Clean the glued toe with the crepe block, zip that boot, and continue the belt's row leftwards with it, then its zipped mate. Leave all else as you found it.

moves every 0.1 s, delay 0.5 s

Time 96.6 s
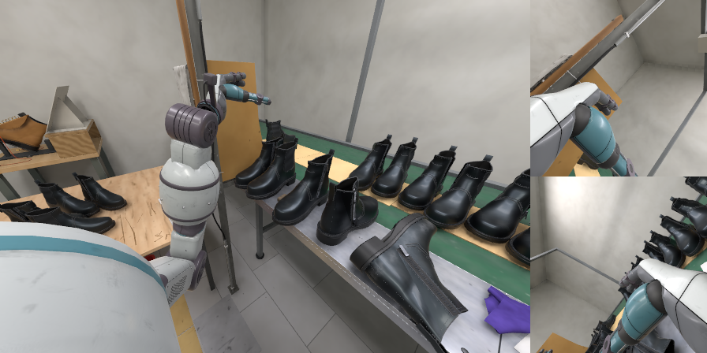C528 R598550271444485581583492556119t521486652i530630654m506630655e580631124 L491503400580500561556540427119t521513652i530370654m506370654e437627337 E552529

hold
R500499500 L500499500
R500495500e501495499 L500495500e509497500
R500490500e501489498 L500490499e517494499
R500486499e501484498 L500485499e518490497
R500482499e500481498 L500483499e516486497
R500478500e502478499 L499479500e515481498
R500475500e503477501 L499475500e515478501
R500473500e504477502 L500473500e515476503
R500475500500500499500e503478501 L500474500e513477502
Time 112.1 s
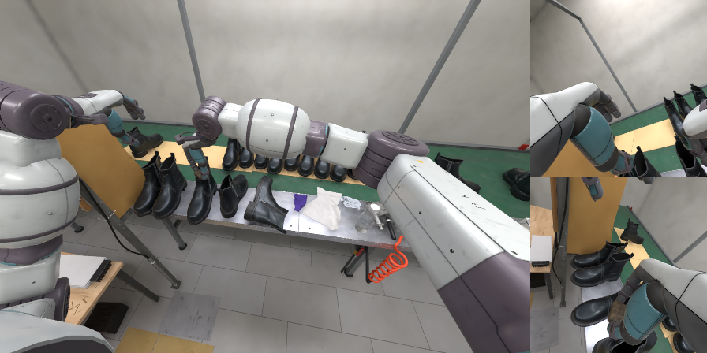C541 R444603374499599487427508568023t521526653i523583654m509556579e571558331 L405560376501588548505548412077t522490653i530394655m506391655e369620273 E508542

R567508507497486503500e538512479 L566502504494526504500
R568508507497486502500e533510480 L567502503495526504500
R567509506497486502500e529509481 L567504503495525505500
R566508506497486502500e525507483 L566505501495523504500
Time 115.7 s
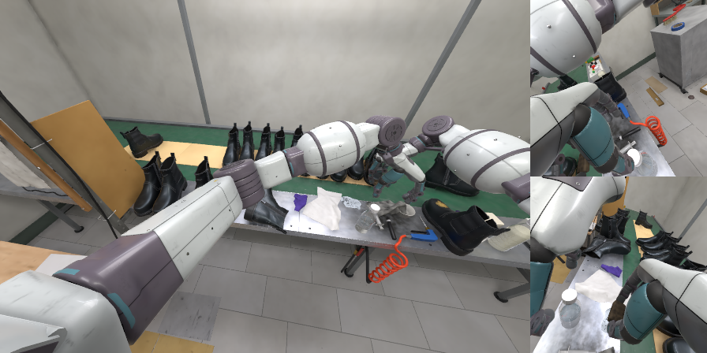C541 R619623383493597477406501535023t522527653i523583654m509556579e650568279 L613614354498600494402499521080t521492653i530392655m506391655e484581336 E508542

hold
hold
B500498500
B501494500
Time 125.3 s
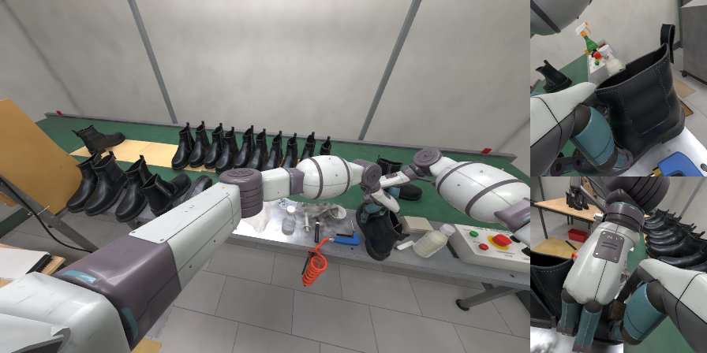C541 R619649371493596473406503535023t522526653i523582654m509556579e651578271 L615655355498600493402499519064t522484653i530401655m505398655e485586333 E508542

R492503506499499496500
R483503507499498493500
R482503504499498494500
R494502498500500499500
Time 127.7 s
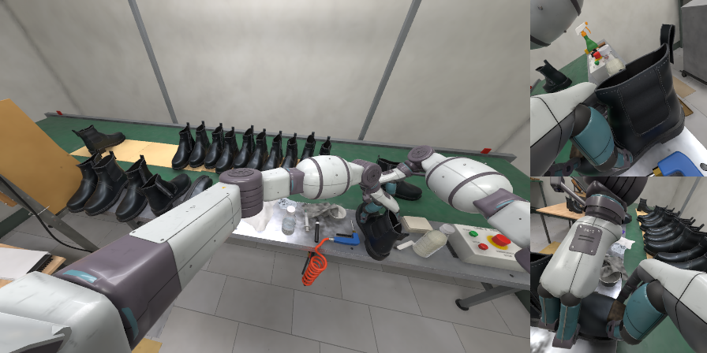C541 R620651377491594467406503535023t523526653i523582654m509556579e644580282 L615655355498600493402499519064t521484653i529401654m506398655e485586333 E508542

R493504505499499497500
R484504507498498494500
R483504505498498494500
R493502499500499498500
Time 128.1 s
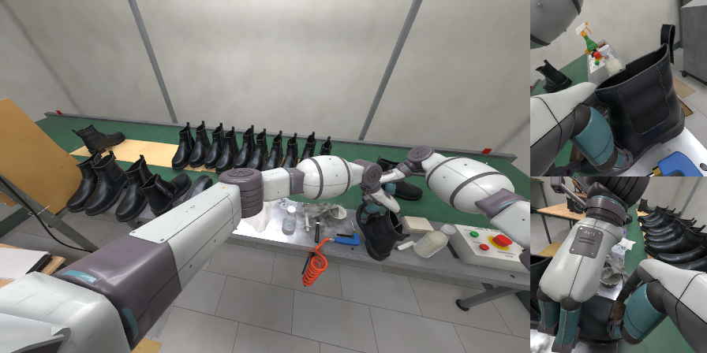C541 R621650376488594467406501535022t522527653i523584654m509556579e645579280 L616655354498600493402499519064t521484653i529401654m506398655e486586333 E508542

R507501493501501503500
R516502492501502507500t502523495i502483495
R517503494501502507500
R506504501500501502500
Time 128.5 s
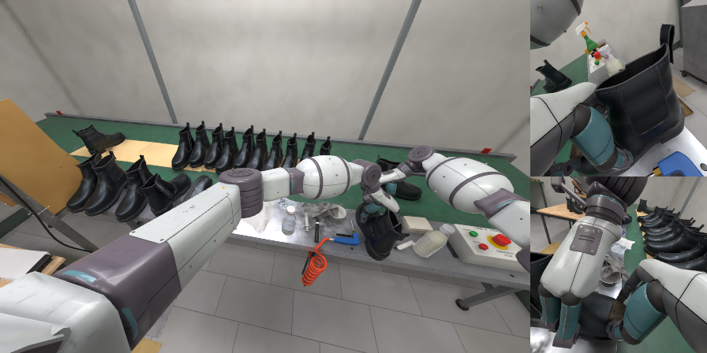C541 R620651377491594467406503535023t522525653i523582654m509556579e644579281 L615655355498600493402499519064t522484653i529401654m506398654e485586334 E508542

R494502506499499496500t504520496i503480495e497495507
R492491510500499496500e499490508
R496480511501500498500
R501472510502500499500
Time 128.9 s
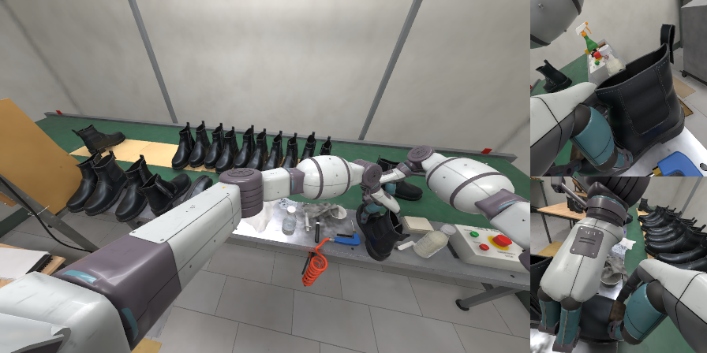C541 R621650376489594467406501535023t520526653i523583655m509556579e645580280 L615655354498600493402499519064t522484653i529401654m506398654e486586333 E508542

R502473509503500499500
R501484505
R500495502
hold
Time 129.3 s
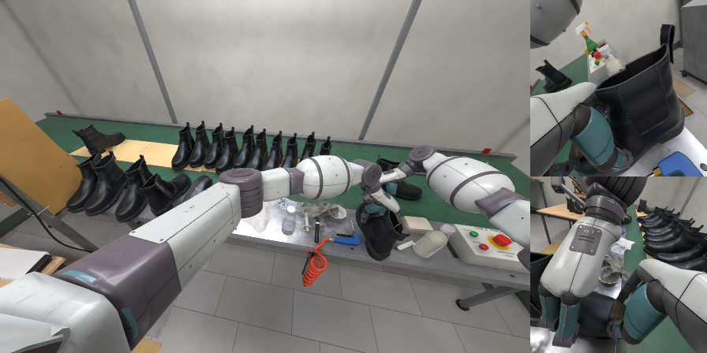C541 R621649377489594468406502535023t522527653i523584655m509556579e644578281 L615655354498600493402499519064t522484653i529401654m506398654e485586333 E508542

Lt500465493m501513498
R504499499
R523491497
R543482494 L500498500
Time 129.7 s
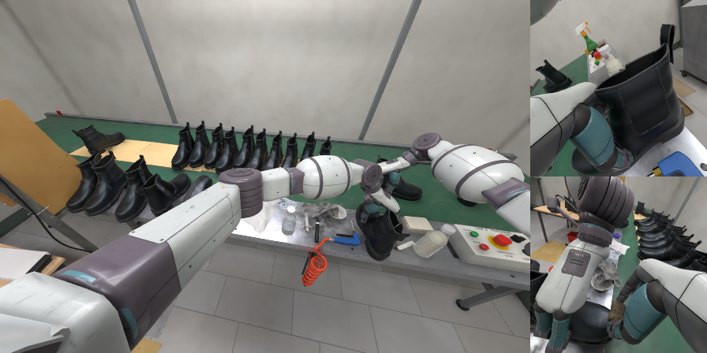C541 R621639381491595471406502535023t522527653i523584655m509556579e645574282 L615655355498600494402499519064t522484653i529401654m506398654e485586333 E508542

R550476493e504483501 L500488500
R544476492e504482501 L499475500
R526474492500501500500 L496456501
R507477492500502499500 L492443500e487462517
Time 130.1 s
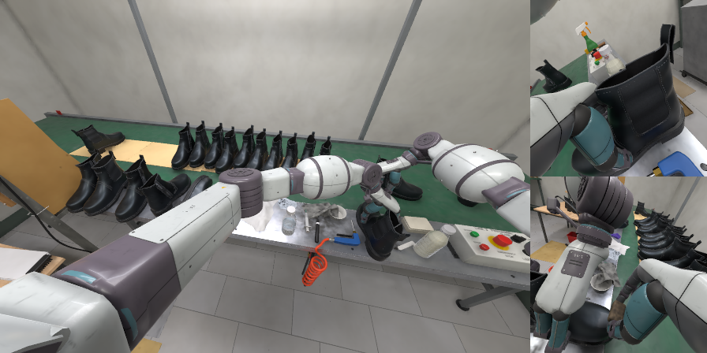C541 R622639381491595470406502535023t522527653i523584655m509556579e645574282 L615655354498600493402499519064t522484653i529401654m506398655e485586333 E508542

R497478493500502499500 L488436501e483454520
R494479494500502499500 L483436503e479459517
R493483493499502500500 L471446504e469472514
R491481494500503500500 L459452507499499500500t503465493e458476514
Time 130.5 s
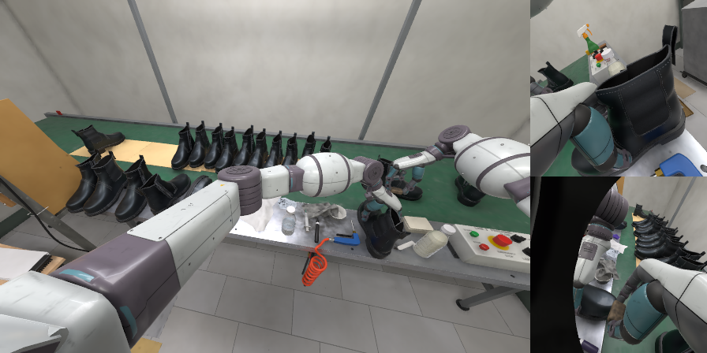C541 R640629379490595471407501536023t522527653i523584655m509556579e647568282 L615650355498600494402499519064t520484653i530401655m506397655e484584334 E508542

R485476494501504500500 L448459510499498500500e448480512
R476477492501505500500 L442467509e444486508
R463482493501506499500 L439470509499498500500e443493505
R450488496501508499500 L439470510e444496501
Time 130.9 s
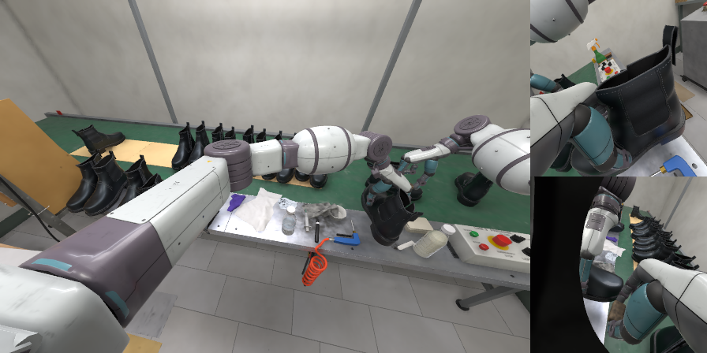C541 R642620376490595472408502538023t522527653i523584655m509556579e652565277 L610625356499600494402500519064t520483653i530401655m506397655e477568342 E508542

R442496498501509499500 L439472510499498501500e446495498
R440499499502510500500 L439472511e447490496
R438500499502510500500 L439471511499498501500t504465493e448487494
R437501498502510500500 L440472510e448488492
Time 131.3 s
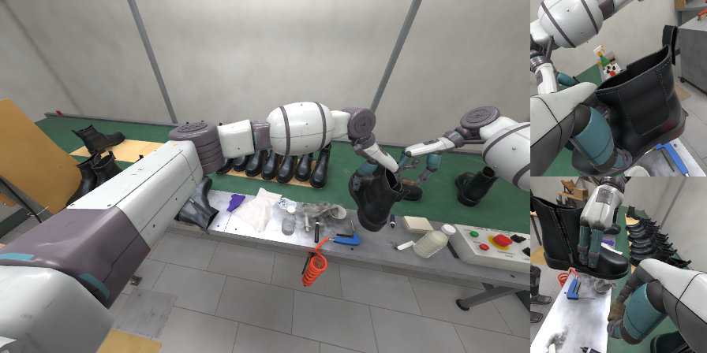C541 R635611373489596473410503544023t522527653i523584655m509556579e656562269 L590608359499600494401500517064t520483653i530401655m506397655e455559347 E508542

R437500499503510499500 L439472510499498501500e450488489
R438500499503509499500t501520495i503480494 L439471510e451488486
R438500499502509500500 L439471510499498501500e453488484
R437501499502510500500 L440472511e455488483
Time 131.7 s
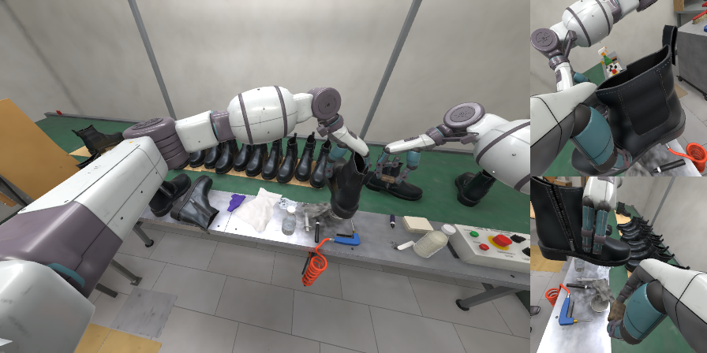C541 R612608372489596476416504555023t522527653i523584655m509556579e659561263 L564595363499600495401500515064t520483653i530401655m506397655e431556346 E508542

R437501499502510499500 L440472511500498501500e457488482
R437500499502509499500 L439471511e459489480
R438500499503509499500 L439472510499498500500e461489479
R438500499503510499500 L439471510499498500500e463489478
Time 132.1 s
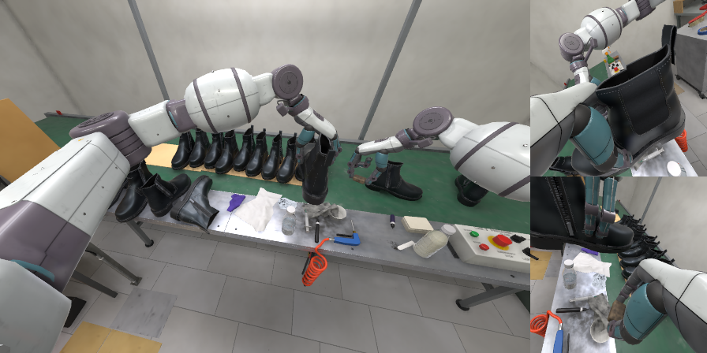C541 R586608372489597481425504566023t522527653i523584655m509556579e659562264 L538583367499600495401500512064t521484653i530401655m506398655e409552342 E508542

R437501498502510499500 L439472510e467489478
R437500498502509499500 L439470511500498501500e469489478
R438500499502509498500 L439471511e472489479
R438502498502509498500 L439473510499498501500e474490480
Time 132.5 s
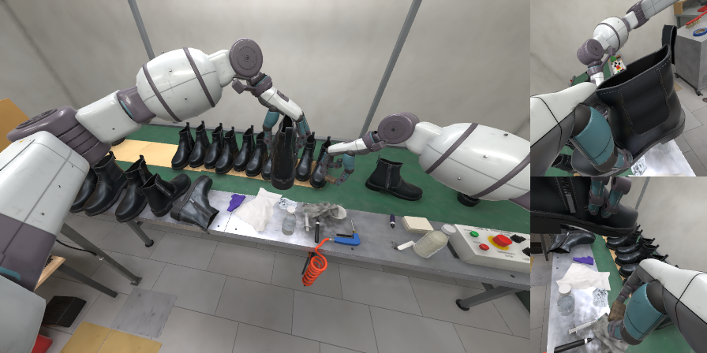C541 R559608371488598484436504576023t521527653i523583655m509556579e654563272 L513572372499600495400500509064t521484653i530401655m506398655e390547334 E508542

R438499499503509499500 L439471510e477489480
R438500498502510498500 L439470511500498501500e480489481
R438499498502510498500 L440470510500498501500e482490482
R438501498502509498500 L439472510500498501500e483486482
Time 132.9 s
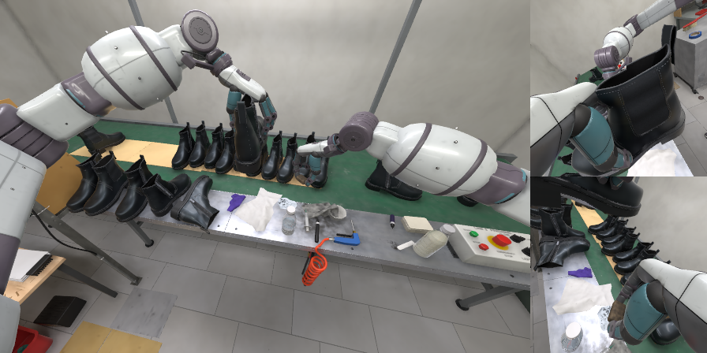C541 R532608371488599489447503585023t521527653i523583655m509556579e645565286 L487560376500600495400500506064t521484653i530401655m506398655e375543324 E508542

R438501499502509498500 L439472510500498500500e485485483
R438499499503509498500 L444472510500498500500e489487486
R438500499503510498500 L464483506
R443502499502509498500
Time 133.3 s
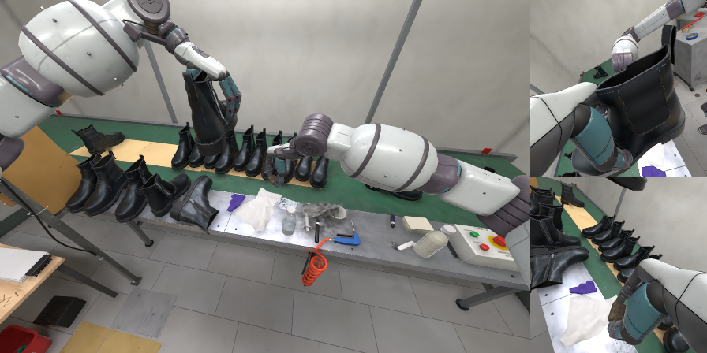C541 R505608371489599493460502592023t521527653i523583655m509556579e628567303 L461548380500600495400500504064t521484653i530401655m506398655e364538315 E508542

R465501499501505499500 Lt504465493m500513498
R489500500
hold
R503499499501500500500 L503497499500500501500
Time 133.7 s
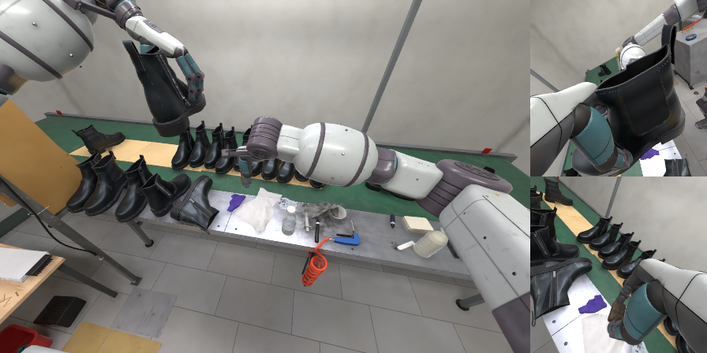C541 R479608371491600498473500596023t521527653i523583655m509556579e604569318 L436536385501600495400501501064t521484653i530401655m506398655e358533308 E508542

L500498499
hold
hold
hold
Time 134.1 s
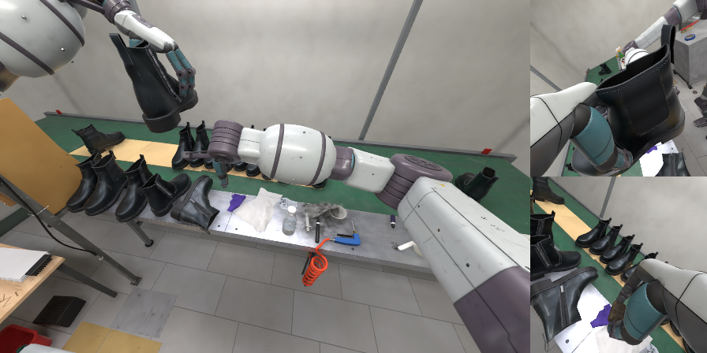C541 R463608370492600500482499598023t521527653i523583655m509556579e587570325 L433535385500600495400500501064t522484653i530401655m506398655e358533308 E508542

B500501500
B500504502
R500500499 B500508504
B500513505
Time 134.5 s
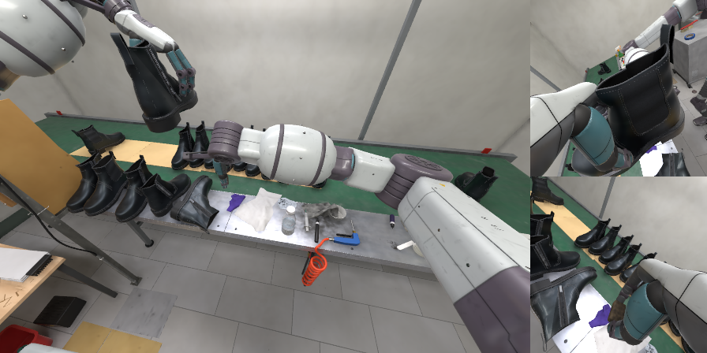C541 R463608371492600501482498598023t521527653i523583655m509556579e586570325 L432535385499600495400499501064t522484653i529401655m506398655e358533308 E508542

B500518507
B500522509
B500525510
B500528511
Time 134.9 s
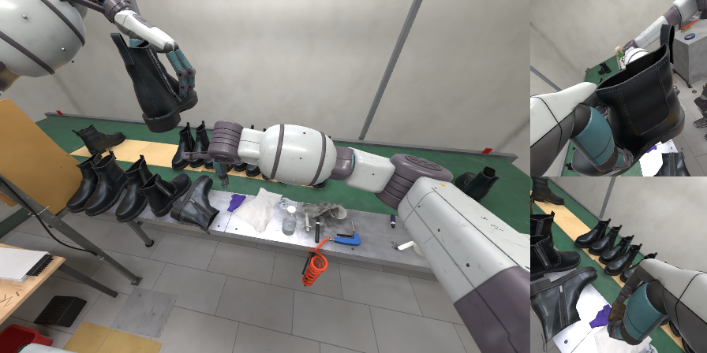C541 R463608370492600501482498598023t521527653i523583655m509556579e586570325 L432535385499600495400499501064t522484653i529401655m506398655e357533308 E508542

B500530513
B500533514
Lt502465493 B500535515
B500537515
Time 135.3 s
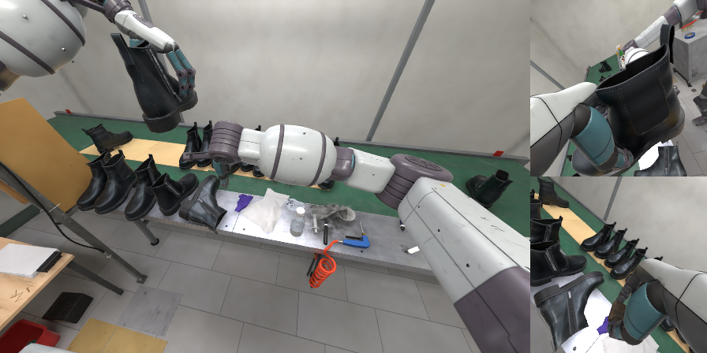C541 R463608370492600501482498598023t521527653i523583655m509556579e586571325 L432535385499600495400499501064t522484653i529401655m506398655e358533308 E508542

B500538516
B499538516
B499538516
B500537515
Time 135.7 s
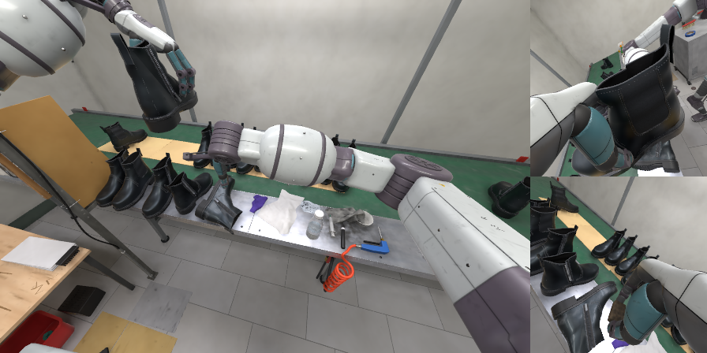C541 R463608370492600501482498598023t521527653i523583655m509556579e586571325 L432535385499600495400499501064t522484653i529401655m506398655e358533308 E508542

B500536515
B500534515
B500532514
B500530512
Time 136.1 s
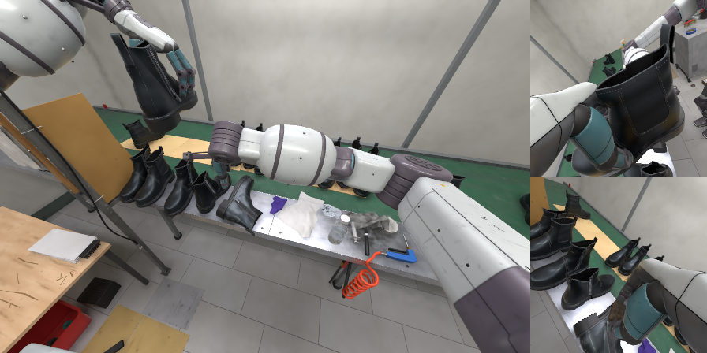C541 R463608370492600501482498598023t521527653i523583655m509556579e587571325 L432535385499600495400499501064t522484653i529401655m506398655e358533308 E508542

Lt501465493 B500527511
B500523510
B500519508
B500515506
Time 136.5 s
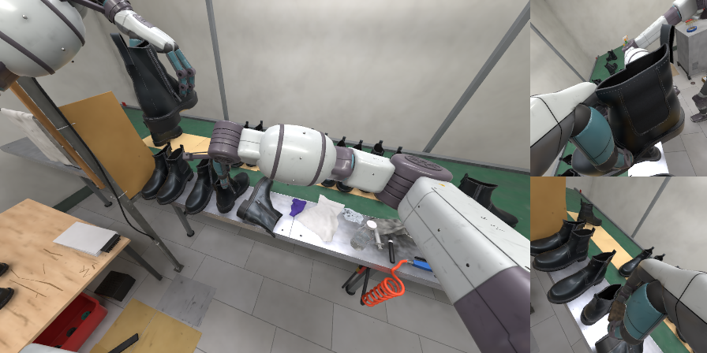C541 R463608370492600501482498598023t521527653i523583655m509556579e587571325 L432535385499600495400499501064t522484653i529401655m506398655e358533308 E508542

B500511505
B500507503
hold
hold
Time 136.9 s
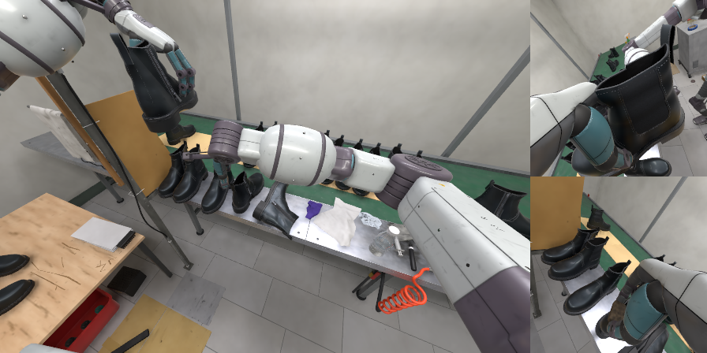C541 R463608370493600501482498598023t521527653i523583655m509556579e587570325 L432535385499600495400499501064t521484653i529401655m506398655e359533308 E508542

Rt503520496
hold
hold
hold
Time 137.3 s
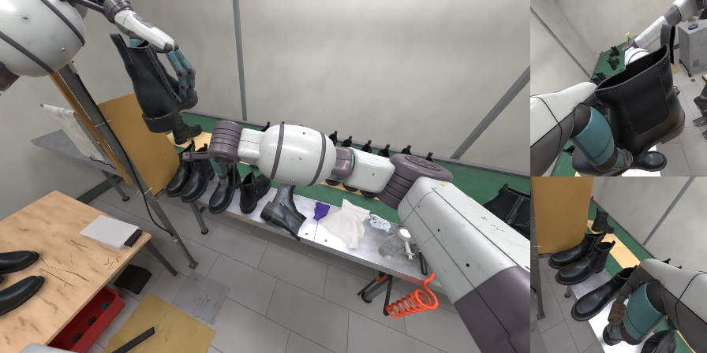C541 R463608370493600501482498598023t521527653i523583655m509556579e587570325 L432535385499600495400499501064t521484653i529401655m506398655e358533308 E508542

R483511512500506500500
R467522524500511500500
R459529528500513500500e445511509
R459528529500514499500e444508506
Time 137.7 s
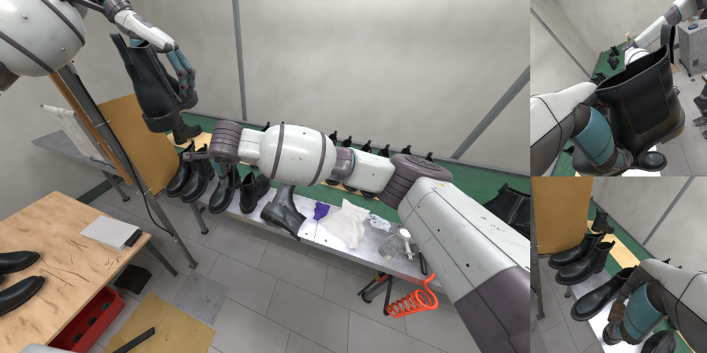C541 R463608370492600501482498598023t522527653i523583655m509556579e586571325 L432535385499600495400499501064t521484653i529401655m506398655e358533308 E508542

R459527529501514500500e442506504
R460526527501514500500e443493505
R464527527501513500500e444493502
R467528528502512500500e446501496
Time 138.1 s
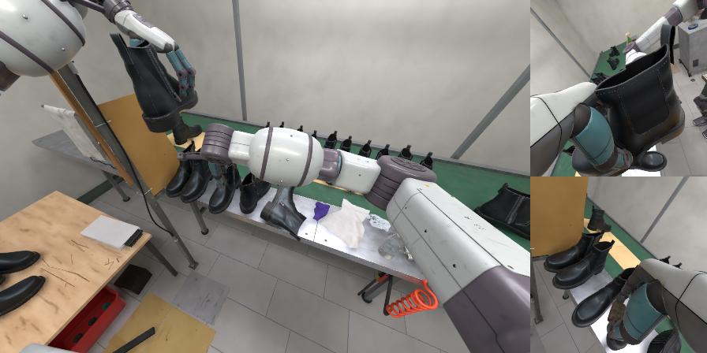C541 R456613376492600501490498599023t522526653i523583654m509556579e577573327 L432535385499600495400499501064t521484653i529401655m506398655e358533308 E508542

R476534526502509500500e456510493
R486538523502506500500e469514492
R496538520e481520491
R501536518e487522490
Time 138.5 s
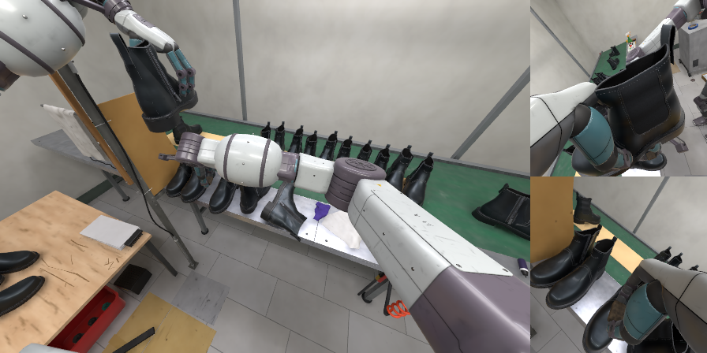C541 R439625387493600501510500600023t522526653i523583654m509556579e553574329 L432535385499600495400499501064t521484653i529401655m506398655e358533308 E508542

R504537516e490519490
R504537515e490515491
R502532510e490512493
R500528505
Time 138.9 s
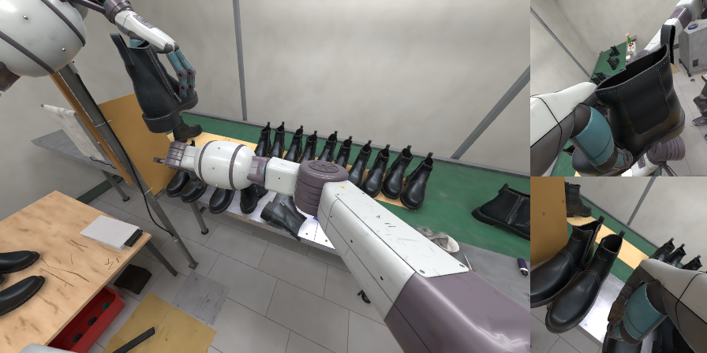C541 R429639399494600502523499597023t522526653i523583654m509556579e534577327 L432536385499600495400499501064t521484653i529401655m506398655e358533308 E508542

R499523503
R499520501t501515497i502485496
R500512500t500505499i501495499
Rt500499500i500501500
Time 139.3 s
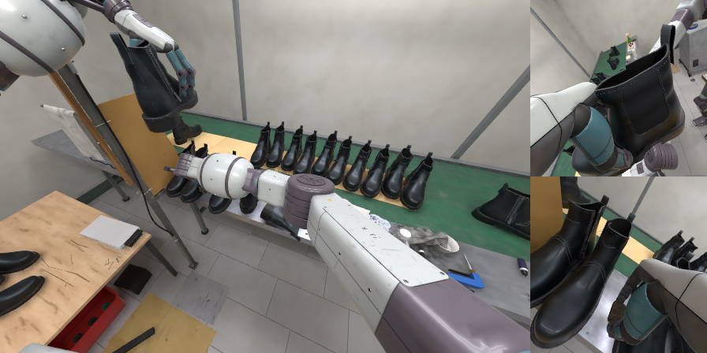C541 R429654406494600503524498597023t522526653i523583654m509556579e528584323 L432535385499600495400499501064t521484653i529401655m506398655e358532308 E508542

hold
Rt500499500
Rt500499500i500499500
Rt500496500i500501500
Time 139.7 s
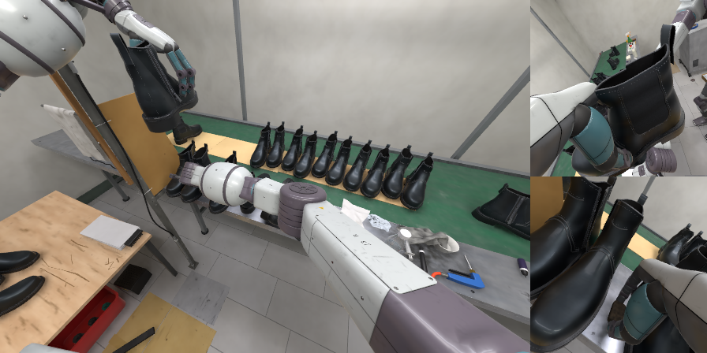C541 R429665408494600503524498597023t522526653i523583654m509556579e524589320 L432535385499600495400499501064t521484653i529401655m506398655e358533308 E508542

Rt500493500i499508499m500499504
Rt500488500i499513499m500500507
Rt500488501i499512500m500500507
Rt499489501i499505501m500500508
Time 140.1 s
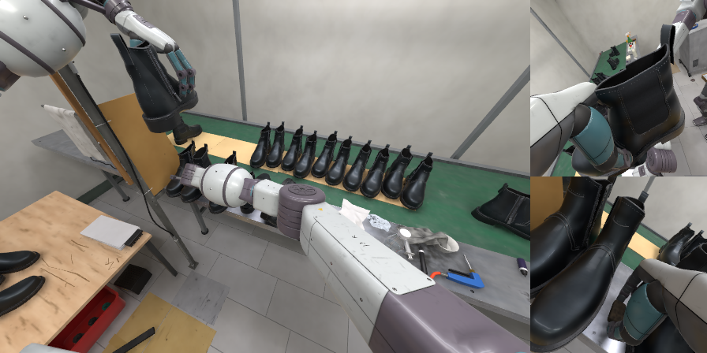C541 R429666408493600504524498597026t522525653i522586655m509556579e524589320 L432535385499600495400499501064t521484653i529401655m506398655e358533308 E508542

Rt500492501m500499506
R500499499t500495500i500498500m500499506
R501485498
R502467498t499500500e513486510
R500455494t499505500m500500501e514480512
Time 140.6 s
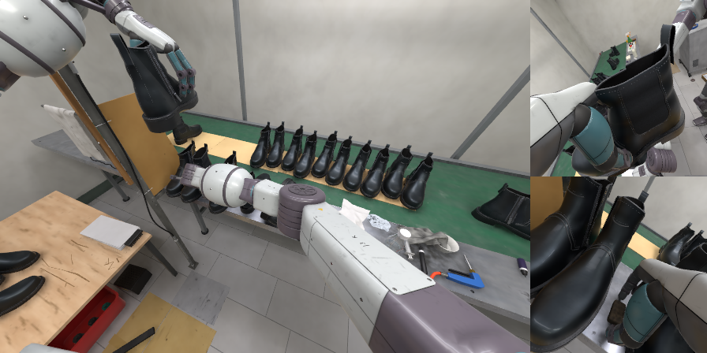C541 R429666408493600504524498597039t522517653i521598654m509555585e524589320 L432535385499600495400499501064t521484653i529401655m506398655e358533308 E508542

R498453488t500507500e513481510
R498454483499499500500t500507500e513482509
R498453480499498500500e515482509
R502455476499496500500t500502500e520484509
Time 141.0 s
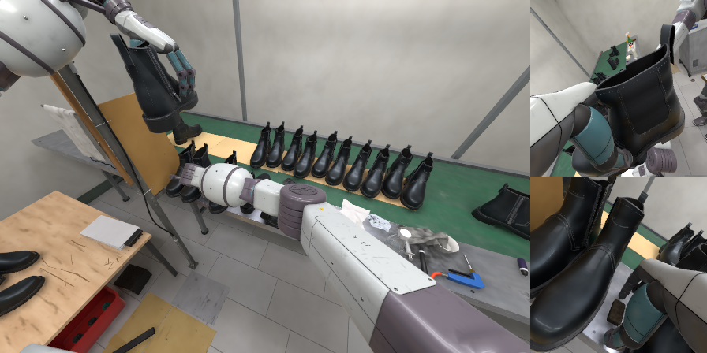C541 R429664408493600504524498597045t522510653i521598655m509554592e525589320 L432536385499600495400499501064t521484653i529401655m506398655e358533308 E508542

R504462474499494500500e522487508
R505475484
hold
R500500499
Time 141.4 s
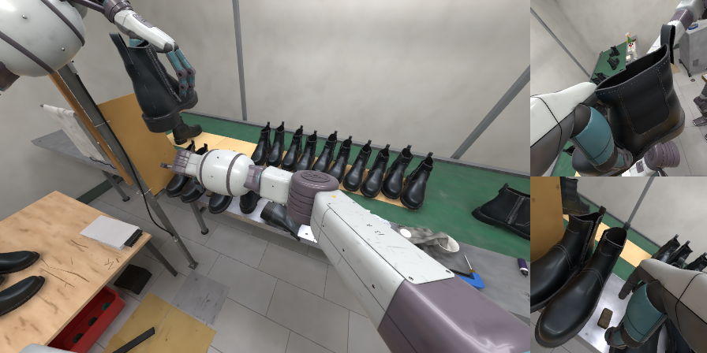C541 R429644403493600504523497597039t521516653i521598655m509554593e532581325 L432535385499600495400499501064t521484653i529401655m506398655e358533308 E508542

hold
Rt501500500i500501500
Rt518508501i501513500m500500507
Rt552534492i504538494m498514538
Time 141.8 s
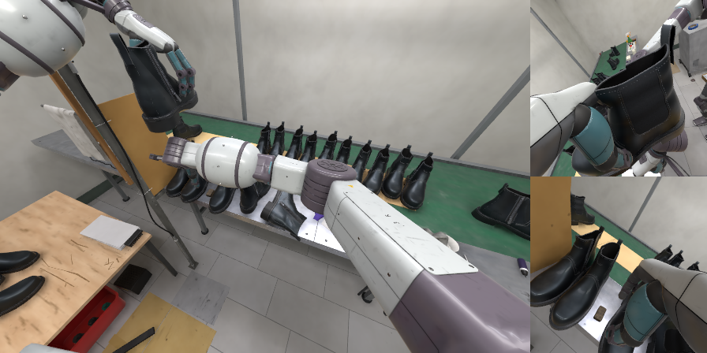C541 R430629394492600504517497598037t521518653i521598655m509554593e540575328 L432535385499600495400499501064t521484653i529401655m506398655e358533308 E508542

Rt566562473i510562479m496566561
Rt548581452i510559471m498620535
Rt503583443i511542472m500621494
Rt482555461i508519483
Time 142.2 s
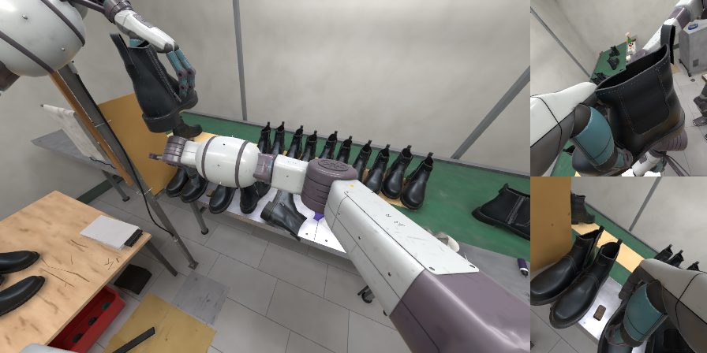C541 R430629394493600503517498598037t521518653i521598655m509554593e540575328 L432535385499600495400499501064t521484653i529401655m506398655e358533308 E508542

Rt485522485i505505495m501515490
Rt497498504i498487513m500490507
Rt497482513i489451532m499444525
Rt486466516i488411533m500394501
